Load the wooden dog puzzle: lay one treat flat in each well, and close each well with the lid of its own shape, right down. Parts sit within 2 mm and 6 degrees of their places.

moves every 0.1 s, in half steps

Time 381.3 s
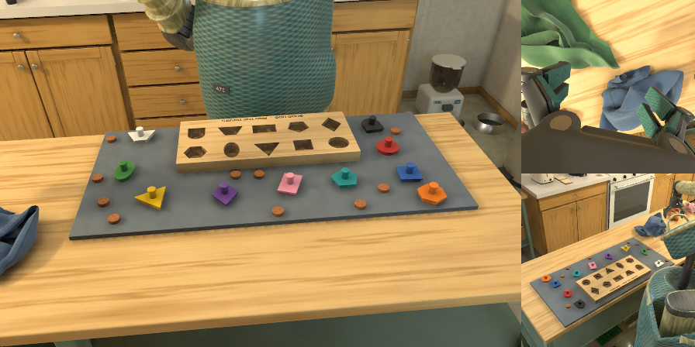C537 R331619440500600499585500447112e393532539

hold
B499500504
B495500515
B490500530
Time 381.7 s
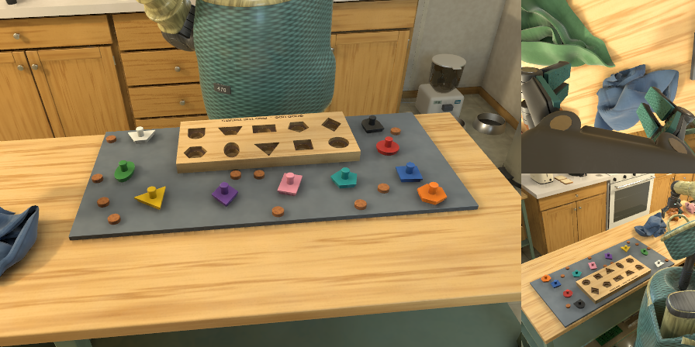C537 R336620437500600499587499450112e394532538

R506498499 B486499544
R508498498 B483499556
R505500497 B480499565
R502498499 B478499571
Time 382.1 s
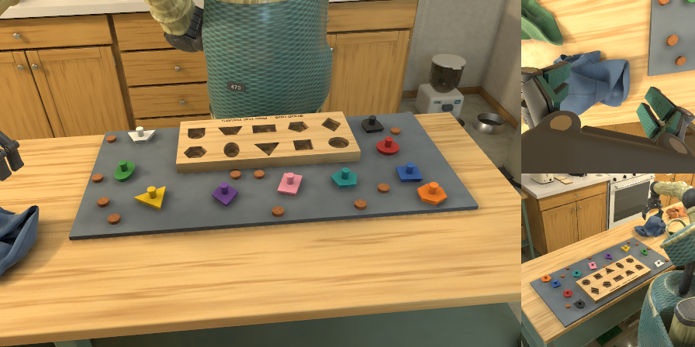C537 R372620419500600499594499466112e410532530

B477498574
R503498501 B477498573
B478499567
B481499559
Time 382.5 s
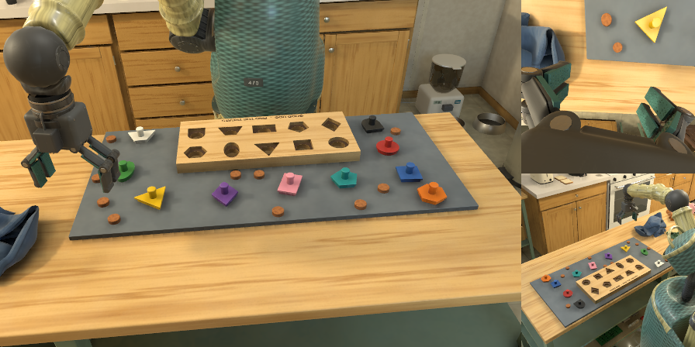C537 R419619407500600499599500486112e433532523

B484499549
R497502499 B488499537
B493500522
R496498500
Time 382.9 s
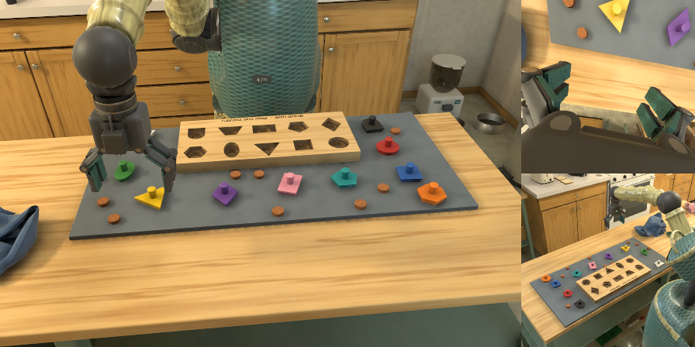C537 R440619404500600499600500496112e445532521

R493500500
hold
hold
hold
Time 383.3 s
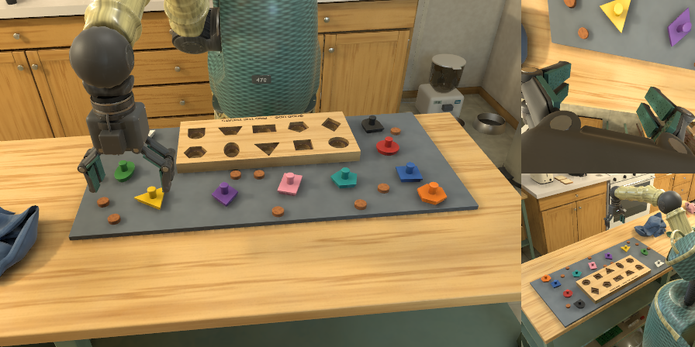C537 R439619404500600499600500495112e444532521

hold
R485508507
R469520514500502500500
R446538523500510500500
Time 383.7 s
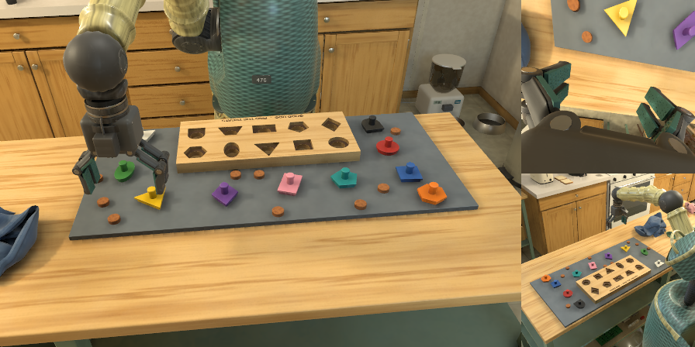C537 R434622406500600499600499494112e443532522

R429554529500516500460
R424566529500518500460
R430568528501518502460
R451560520501514502460
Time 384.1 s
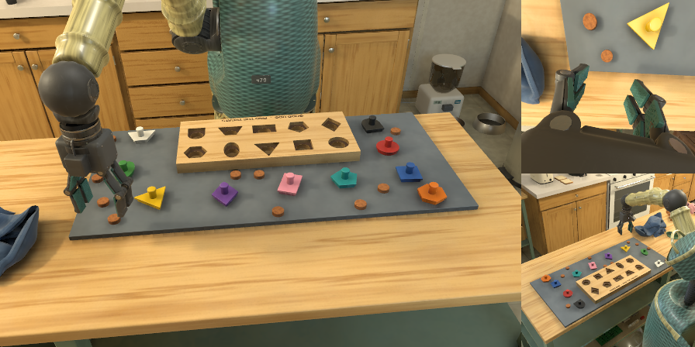C537 R419636412500600500598500481065e436532522

R477542512500510500465
R491520505
hold
hold
hold
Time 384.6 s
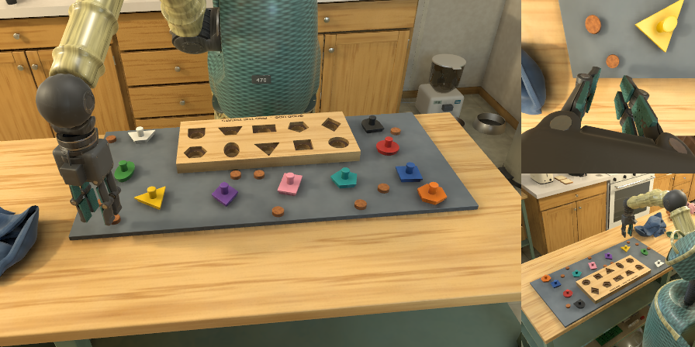C537 R417640413501600500598499478036e435533521

hold
hold
R503532517
R506558529501500502500
R505554525
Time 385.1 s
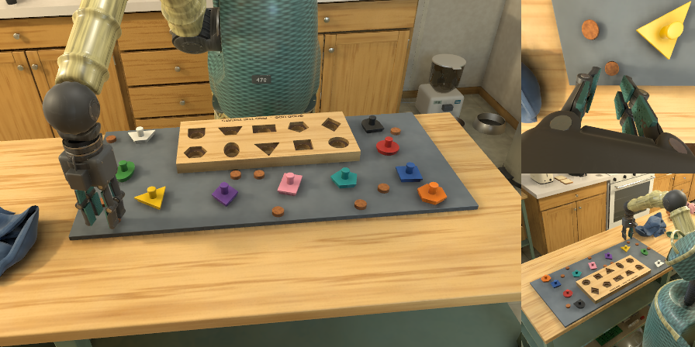C537 R417647416500600500598500478036e435533521

R502530511
R500512504
hold
hold
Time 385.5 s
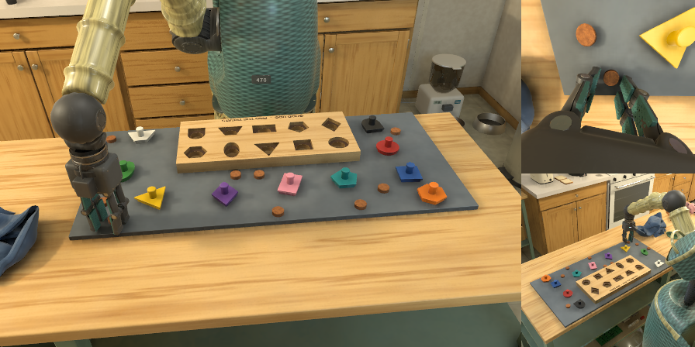C537 R417651418500600500598500478036e436533520

R502498499500500500482
hold
hold
hold
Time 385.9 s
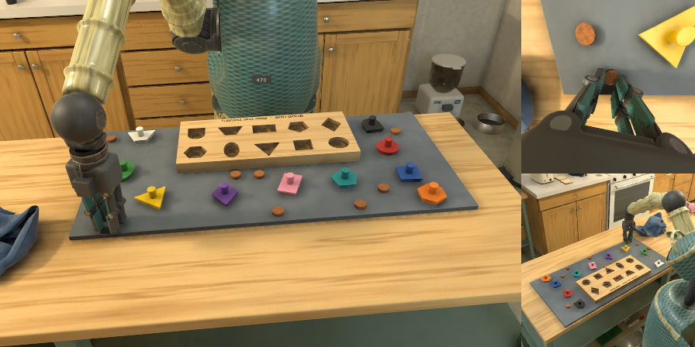C537 R417651417500600500598500478022e436533520

hold
hold
hold
R506476506
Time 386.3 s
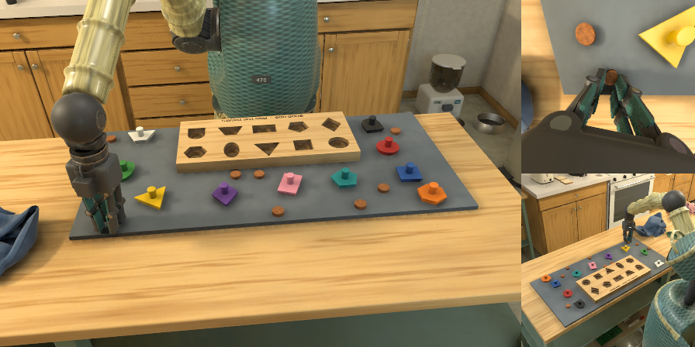C537 R417651417500600500598500478020e436533520

R515452514
R539436535
R561436555
R575448567
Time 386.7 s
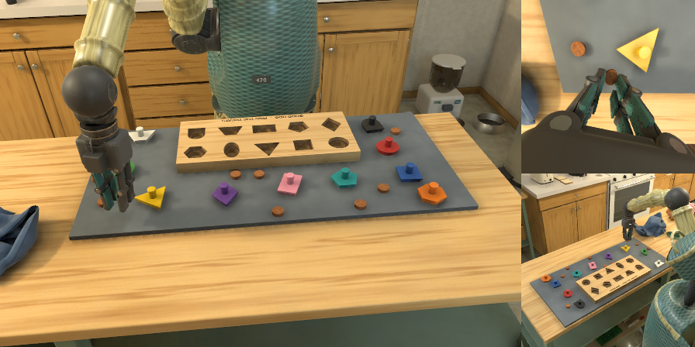C537 R425640424500600500598500478020e441525529

R581464573
R585480575
R586488574
R587494576
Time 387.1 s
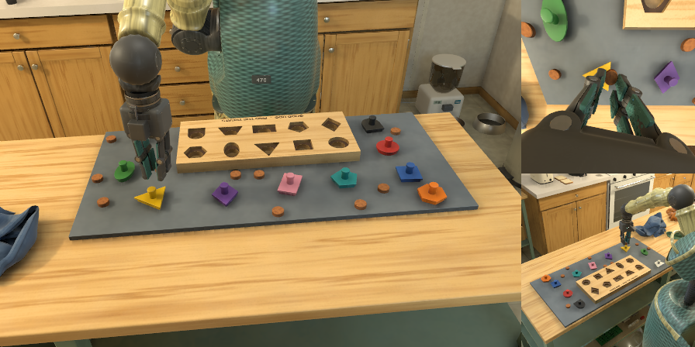C537 R443634440500600499598500478020e452515543

R587500579
R586506577
R585510575
R584516573e532482549
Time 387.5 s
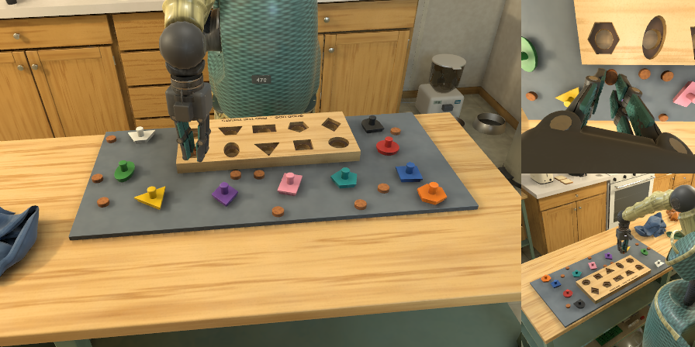C537 R461635456499600500598501478020e464510556

R581520573e513484541
R564526557e508490525
R543528537e498496508
R523520519
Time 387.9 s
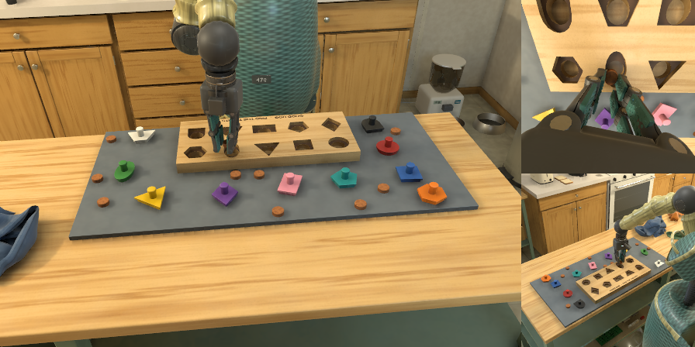C537 R475640469499600500598501478020e467507562

hold
hold
hold
R502510499
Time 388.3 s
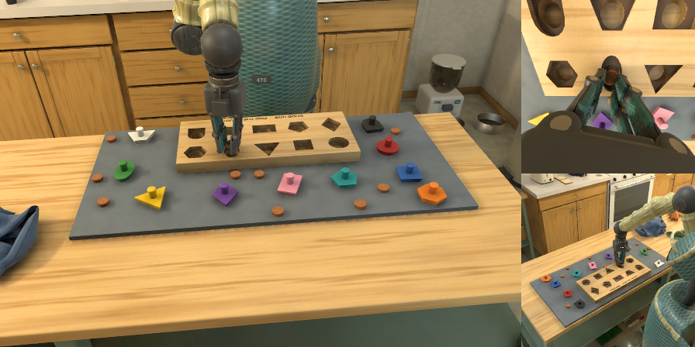C537 R476641469500600500598500478020e466507562

R503518498
R503514498
R502506499500498500511
hold
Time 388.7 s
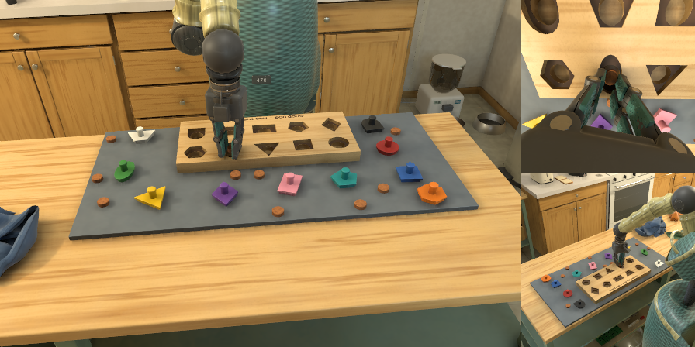C537 R477644469500600500598500478023e466508560

hold
hold
hold
hold
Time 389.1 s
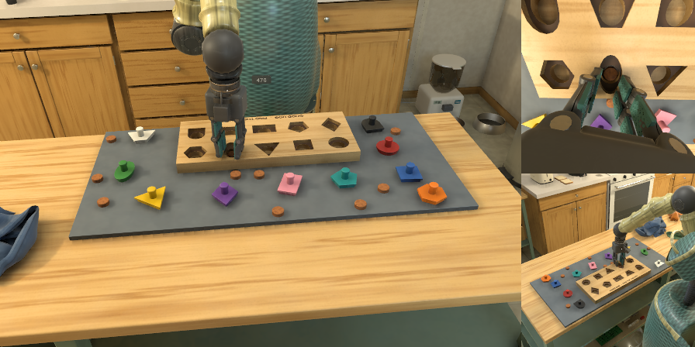C537 R477644469500600500598500479031e466508560

R491480496
R478460487500502500500
R449454470500504500500
R420462452500506500505
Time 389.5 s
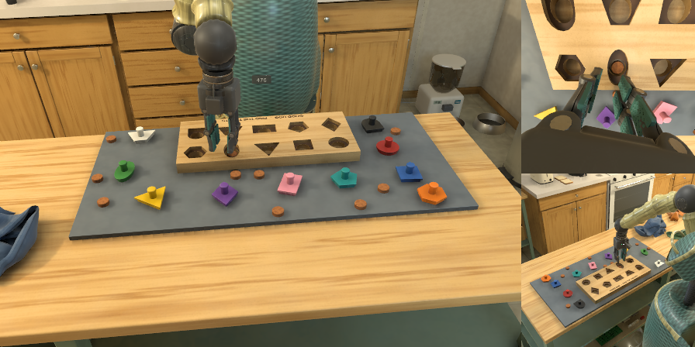C537 R471637466500600500597500477031e463507561

R406478444500506500500
R402490442500506500500
R405498443500506500500
R402504442500506500500
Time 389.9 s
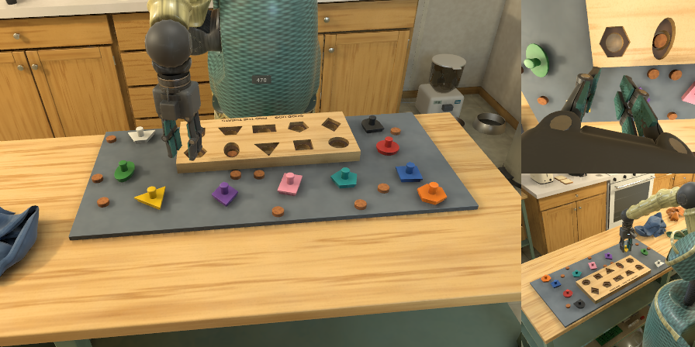C537 R451634454501600501596500473036e451509553

R401508440498506501500
R401510440498506501500
R402514442498506501500
R402516442498506501500
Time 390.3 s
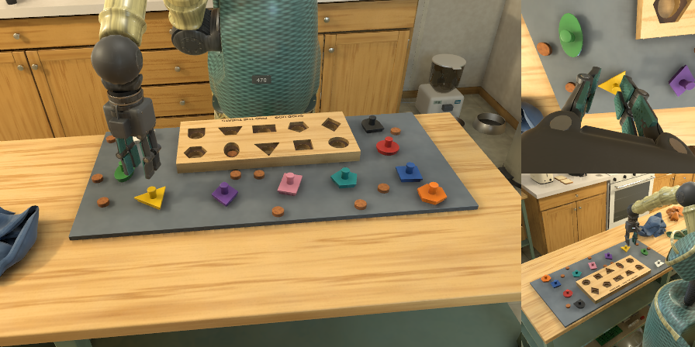C537 R429636441501600500595499469036e439515542

R405516443498508501500
R409516445
R427516455499504503500
R446512469
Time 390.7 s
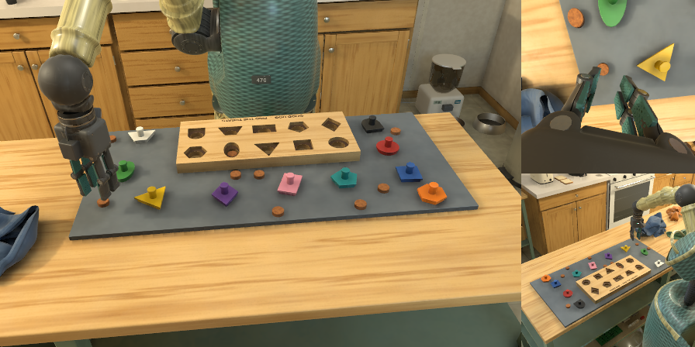C537 R410640430501600500594500465036e429523533

R474504483498502501500
hold
hold
hold
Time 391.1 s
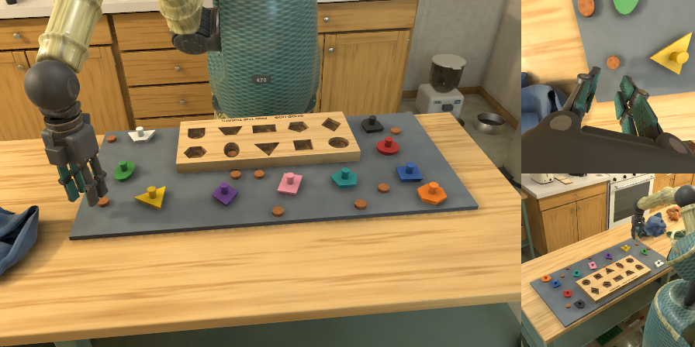C537 R406641428500600500593500464036e427525531

hold
hold
hold
R503500501
hold
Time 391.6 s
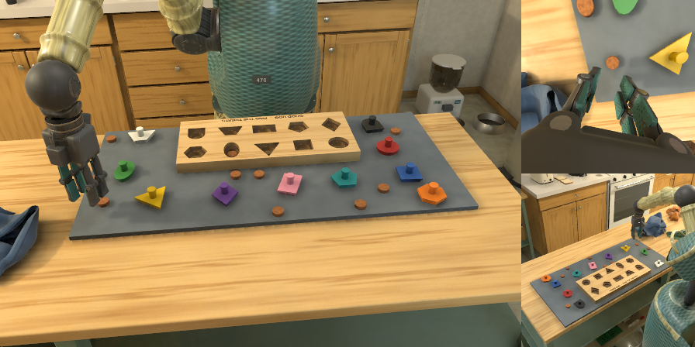C537 R406641428500600500593500464036e427525531

hold
hold
R505530513
R510556524
R509552523
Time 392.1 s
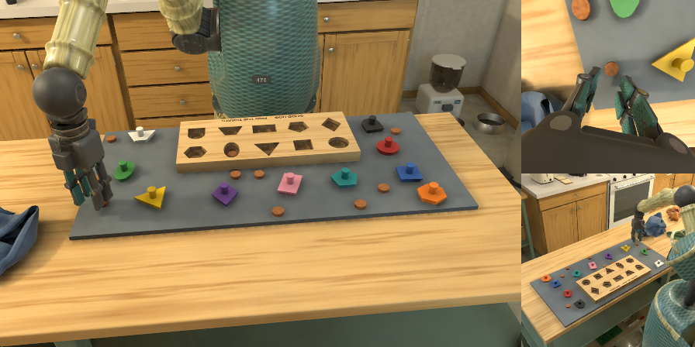C537 R407647430500600500593500464036e427525530

R504530511
hold
R501504502
R500500500500500500483
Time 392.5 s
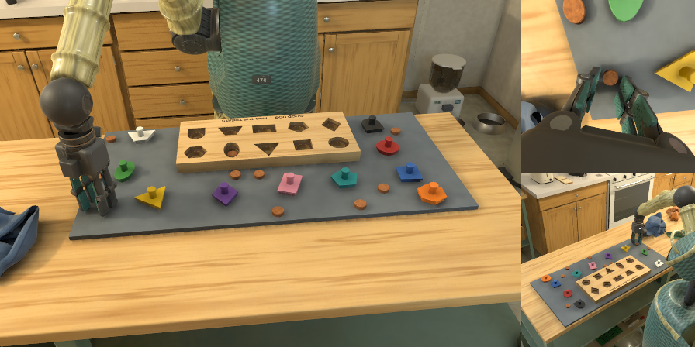C537 R408651432500600500593500464036e427526530

hold
hold
hold
hold
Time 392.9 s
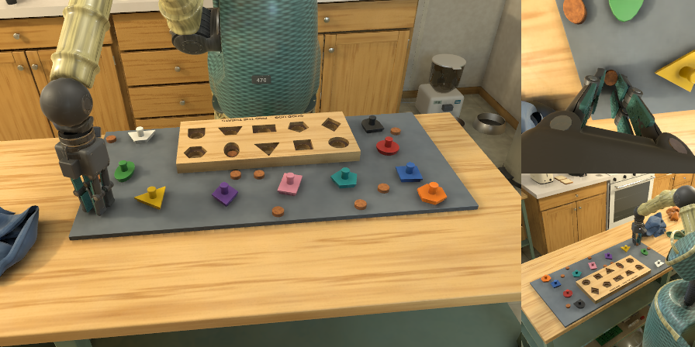C537 R408651432500600500593500464021e427526530

hold
R508484505
R516466511
R538450528
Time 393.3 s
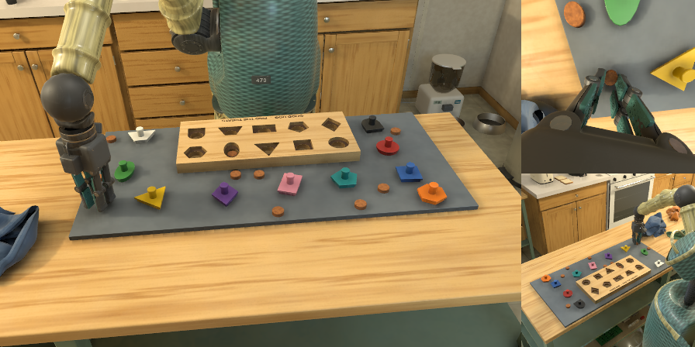C537 R409649432500600500593500464020e428524532

R561446547
R575454560
R580466564
R580478564
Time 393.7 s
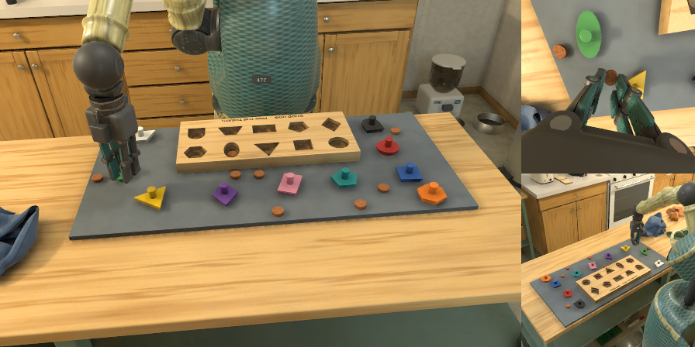C537 R424638444500600499593500464020e438514544

R583486564
R584490566
R584498566
R583508564
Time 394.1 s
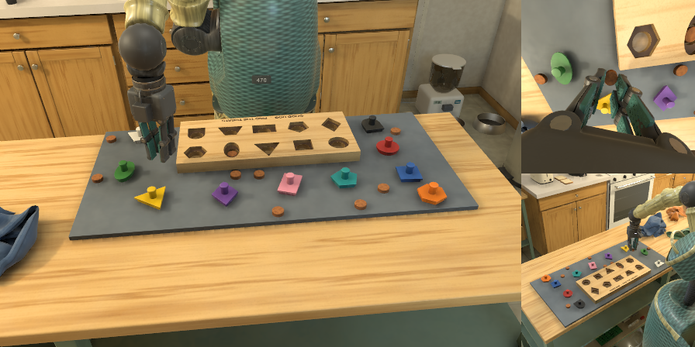C537 R442636458500600499593500464020e449508556

R578518560
R556526543
R532530525
R511520510
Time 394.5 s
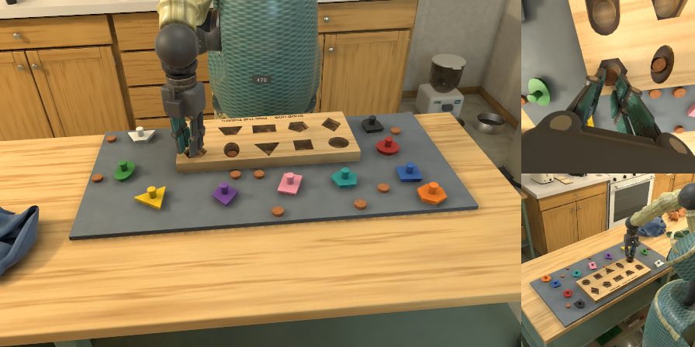C537 R454641468500600499593500464020e457507561

R503506501502500499500
hold
R500500500
hold
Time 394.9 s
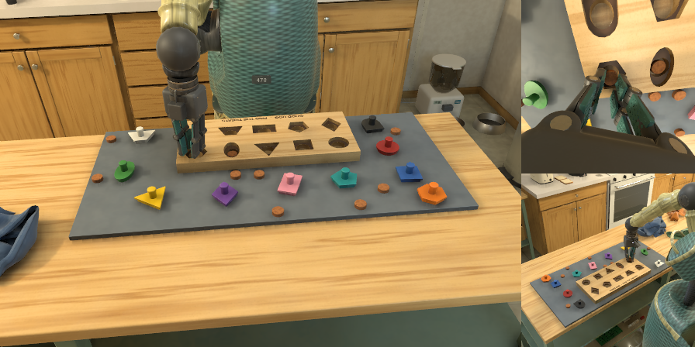C537 R455642468500600500593500464020e457507560

hold
hold
R500500500
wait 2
R500508500
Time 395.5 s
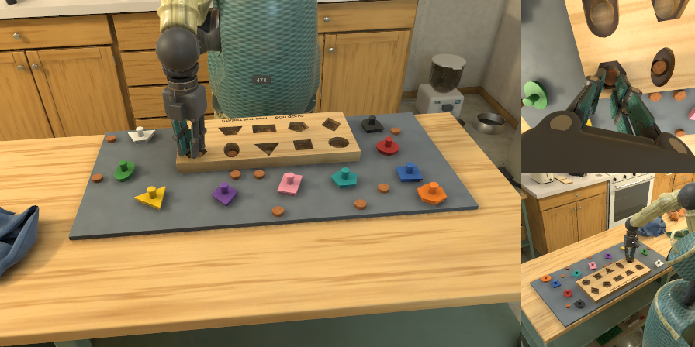C537 R454642468500600500593500464020e457507560

R500514500
hold
R500502500500500500511
hold
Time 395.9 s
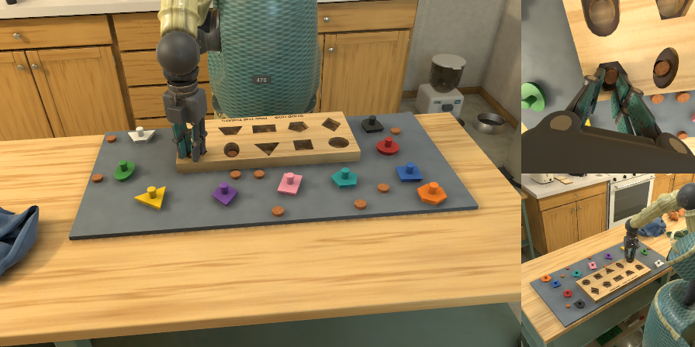C537 R454644468500600500593500464030e457507559

hold
hold
hold
hold
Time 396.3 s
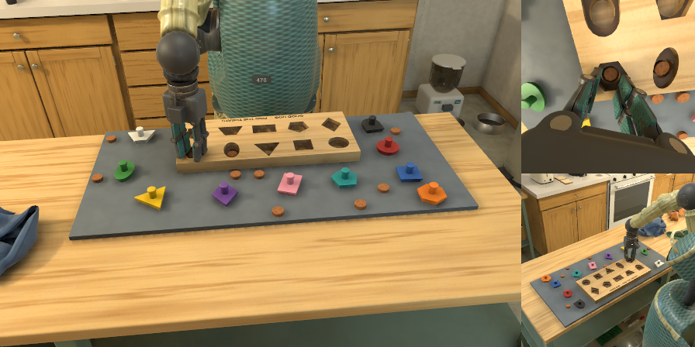C537 R454644468500600500593500464031e457507559

R495484499
R483470494
R453462484
R425466475500500500505
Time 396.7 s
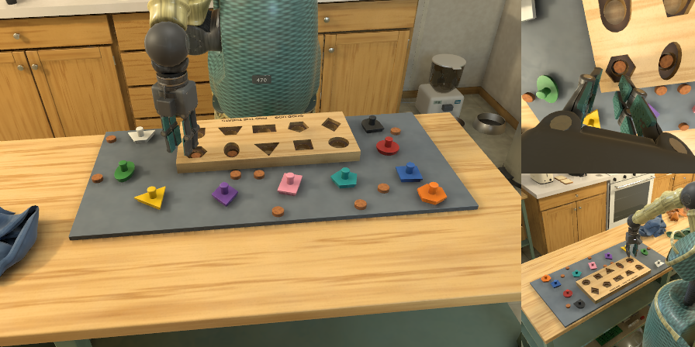C537 R447638466500600500593500464031e454506560

R406476468
R403488467
R403496467
R404502469
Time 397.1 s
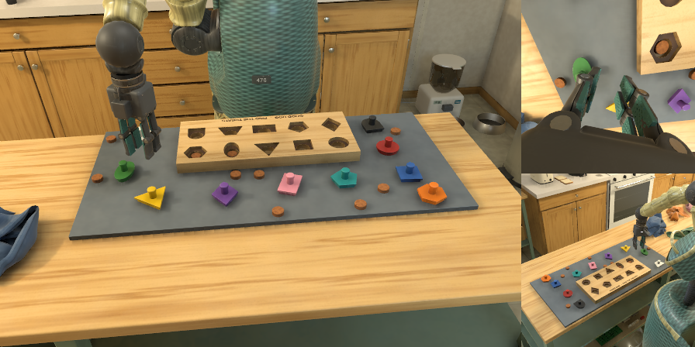C537 R426635459501600500593499464036e441508556

R404506469
R406510468
R403514467
R409518468
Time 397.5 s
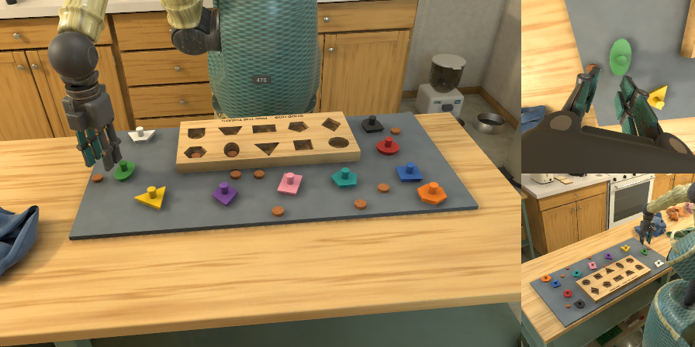C537 R405638452501600500593500464036e428512550

R430518477
R457516486
R483510494
hold
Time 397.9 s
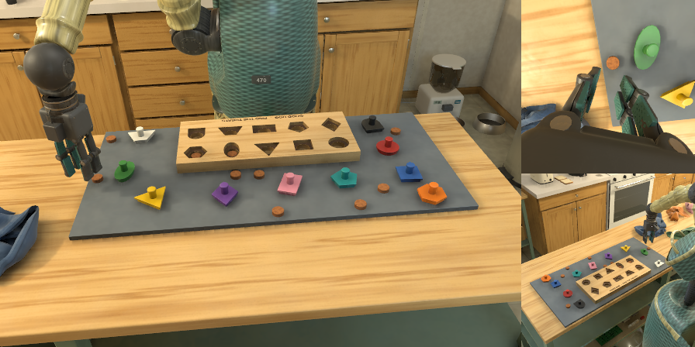C537 R397641449500600500593500464036e421516545

hold
hold
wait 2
R503498501
hold
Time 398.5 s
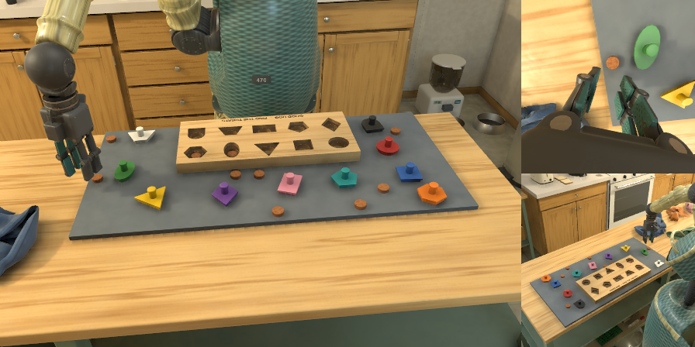C537 R397641449500600500593500464036e422515545

hold
hold
R505528513
R510554524
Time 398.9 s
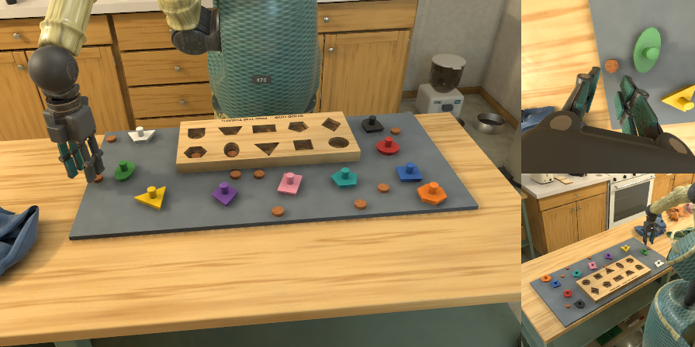C537 R398645451500600500593500464036e422516545

R508550521
R503530510
hold
R501504502
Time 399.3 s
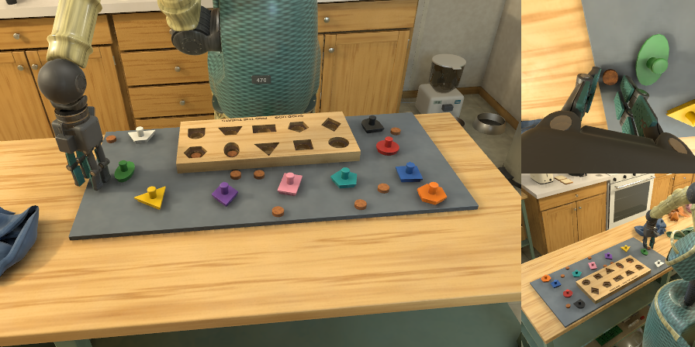C537 R399651453500600500593500464036e422517543

hold
R501498502500500500483
hold
hold
hold
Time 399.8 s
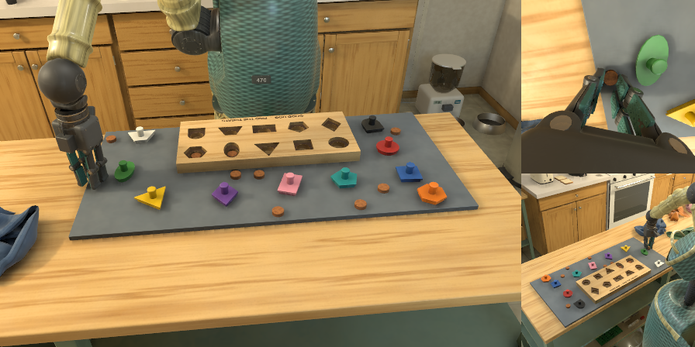C537 R399650453500600500593500464022e422517543

hold
hold
hold
hold
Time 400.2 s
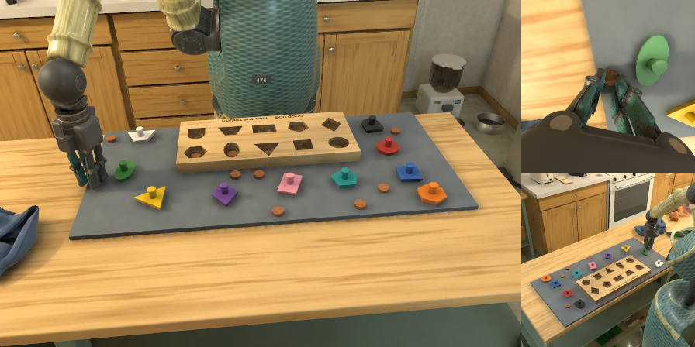C537 R399650453500600500593500464020e422517543

R503482501
R507462503
R523436514
R543422528
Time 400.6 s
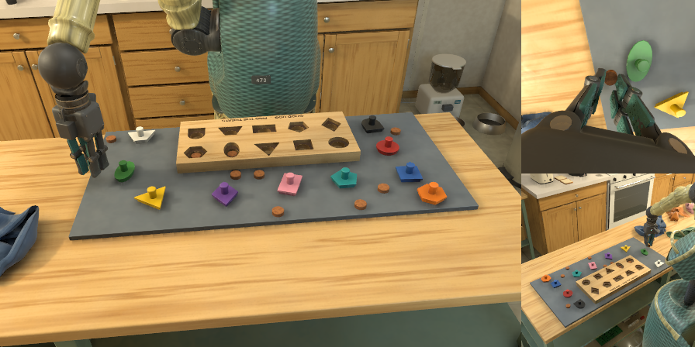C537 R401643454500600500593500464020e424513548

R562430542
R576452552
R582472556
R589486559
